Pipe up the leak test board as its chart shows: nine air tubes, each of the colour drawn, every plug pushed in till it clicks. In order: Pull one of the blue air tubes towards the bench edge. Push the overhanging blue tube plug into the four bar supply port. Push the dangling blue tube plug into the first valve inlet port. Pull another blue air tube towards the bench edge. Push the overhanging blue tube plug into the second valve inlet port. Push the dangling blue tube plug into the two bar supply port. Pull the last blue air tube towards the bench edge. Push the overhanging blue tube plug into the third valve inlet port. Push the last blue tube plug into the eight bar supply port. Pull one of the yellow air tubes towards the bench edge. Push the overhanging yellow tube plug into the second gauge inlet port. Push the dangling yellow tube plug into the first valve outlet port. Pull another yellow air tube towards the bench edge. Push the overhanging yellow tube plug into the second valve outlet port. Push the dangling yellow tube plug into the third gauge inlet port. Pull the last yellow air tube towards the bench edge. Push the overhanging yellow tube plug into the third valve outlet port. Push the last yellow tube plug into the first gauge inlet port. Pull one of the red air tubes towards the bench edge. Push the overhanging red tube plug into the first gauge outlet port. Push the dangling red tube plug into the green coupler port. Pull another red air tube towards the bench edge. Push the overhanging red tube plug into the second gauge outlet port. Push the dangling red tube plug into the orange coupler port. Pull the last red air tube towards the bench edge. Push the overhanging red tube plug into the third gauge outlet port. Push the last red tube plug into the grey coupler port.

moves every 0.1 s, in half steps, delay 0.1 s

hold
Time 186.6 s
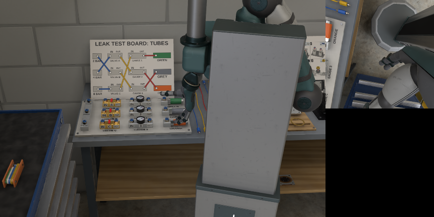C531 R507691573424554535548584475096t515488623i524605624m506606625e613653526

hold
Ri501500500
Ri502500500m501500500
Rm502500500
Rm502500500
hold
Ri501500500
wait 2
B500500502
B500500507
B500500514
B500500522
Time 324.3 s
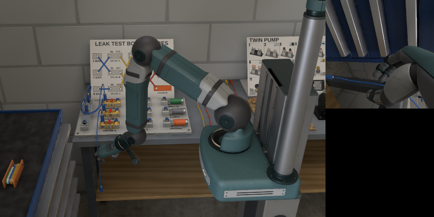C531 R442764580490581558401499483026t515526624i524567625m506568625e485631553

R501606498
R499596497
R499574497
R499546497
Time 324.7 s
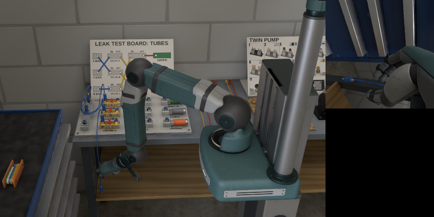C531 R442782580490581558401499483026t515526624i524567625m506568625e480647555

R499520497
hold
R500500500
hold
R495506502
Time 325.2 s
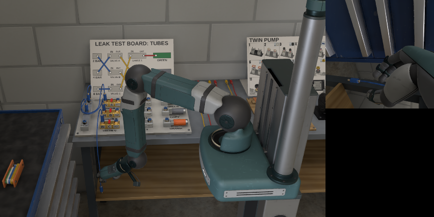C531 R442786580489581558401499483026t515526624i524567625m506568625e480653556

R485518503499498497500
R471538507
R457558513497498496500
R453568520
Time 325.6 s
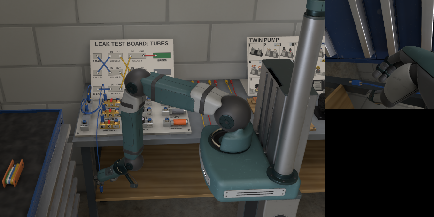C531 R438791581490581557402501482026t515526624i524567625m506568625e479656555

R460566523499500497500
R473558524498502499500
R485548524498504499500
R494538524500504500500
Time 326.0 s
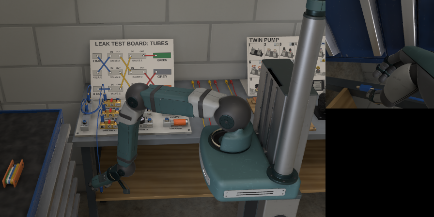C531 R431804586492582556401502483026t515526624i524567625m506568625e479671556

R497530521
R498522515500502500500
R499512506
hold
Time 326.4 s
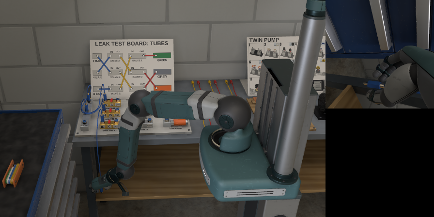C531 R431810590494582556401503485026t515526624i524567625m506568625e481678557

hold
R498500499503498499500
R498500499505494498500t500504500i500496500m500495500
hold
R500500500t500504500i500496500m500495500
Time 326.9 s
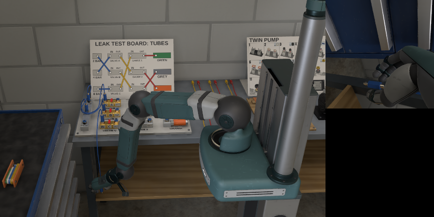C531 R430810590493581558401503483025t515527624i524566625m506567625e481679557

Rt500504500i500495500m500495500
Rm500495500
Rt500503500i500495500m500495500
Rt500504500i500495500m500495500
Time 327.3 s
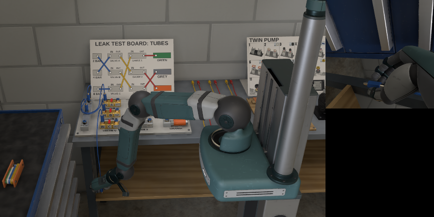C531 R430810590493581558402504483014t515532624i524561625m506560625e481679557

Rt500504500i500495500m500495500
Rt500499500i500495500m500500499
Ri500495500m500500499
Rt500504499i499499500m500497499
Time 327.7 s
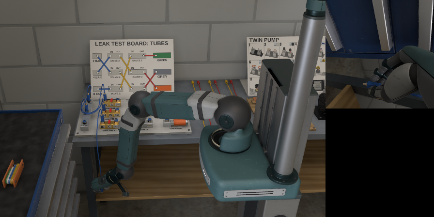C531 R430810590493581558402504483009t515532625i524555626m506557626e481679557

Rt501510498i499498499m500494499
Rt501514497i499497498m500493498
Rt501510497
Rt500509497
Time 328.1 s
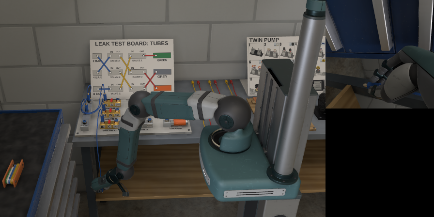C531 R430810590493581558402504483005t516535625i524553625m506557626e481679557

Rt500509497m499493497
hold
Rt500510497
hold
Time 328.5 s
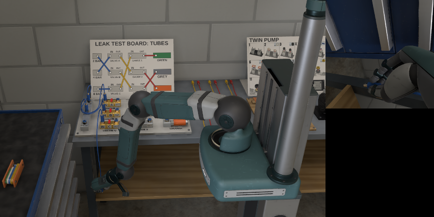C531 R430810590493581558402504483005t516535624i524553625m506556626e481679557

R499498497m500493496
R501484489500498500500
R502464480500496500500
R502442471500496500500
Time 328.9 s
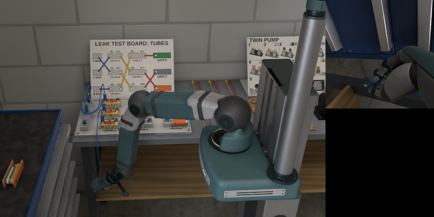C531 R430809589492581558402504482005t516535624i524553625m506556625e481678557

R501426469500496500500t499511497
R501412478t499512496m500492496
R500404488498498499500t499513496i499497499
R496398498498500499500
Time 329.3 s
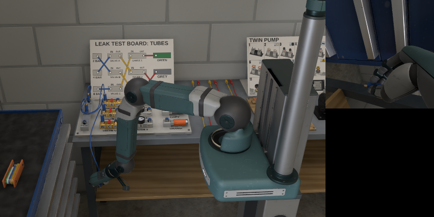C531 R431795583490581558402503479005t516535624i524553625m506556625e478662555

R496394503
R495390504497502501500
R495390504
R497390505497502501500
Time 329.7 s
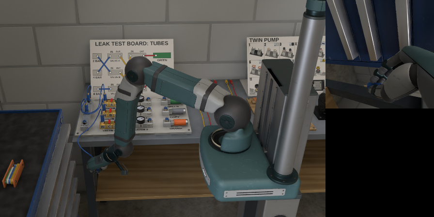C531 R430771583490582557402503480004t515535624i524553625m507556625e482636552

R498390504
R497390505497502501500
R495390504
R497390505498502499500
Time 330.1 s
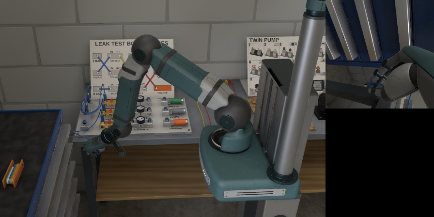C531 R429751583491582556402502481004t515535624i524553625m507556625e488622549

R497390505498502499500
R494390511497504501500
R491392516497504501500
R484398530497506501500
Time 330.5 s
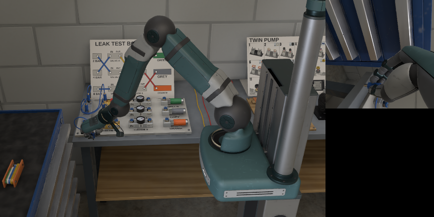C531 R428728584491583555402502482004t515535624i524553625m507556625e499605544

R478406545497508501500
R469424565497512501500
R462444582496514503500
R458470593496516503500
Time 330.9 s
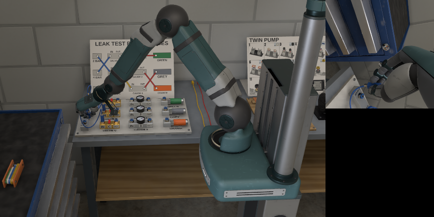C531 R424709592494584554401501488004t515535624i524553625m507556625e507597542

R458490596496514503500
R464512581497512501500i500498499m499491495
R473528561499508502500
R483542539501506503500
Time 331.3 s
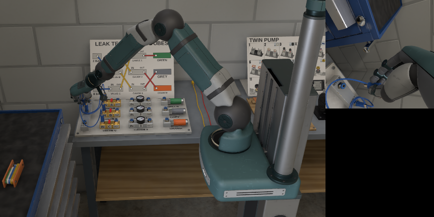C531 R415707612499586551400500499004t515535624i524553625m507556625e501606551

R492550523
R497556510
R499558502
R500554500500500500500
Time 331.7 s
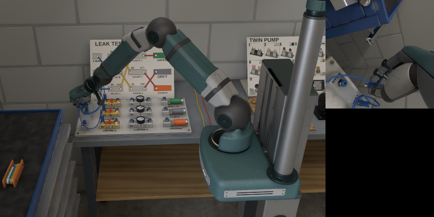C531 R413718616499586552400499500004t515535624i524553625m507556625e497614555

R500546500
R500526500
Rt499513496i499499500
hold
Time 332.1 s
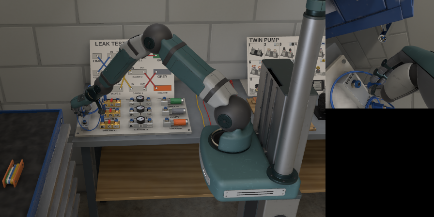C531 R413725616499586552400499501004t515535624i524553625m507556625e495617557

hold
R498502499
R499510497496502495500
R500516496491502491500
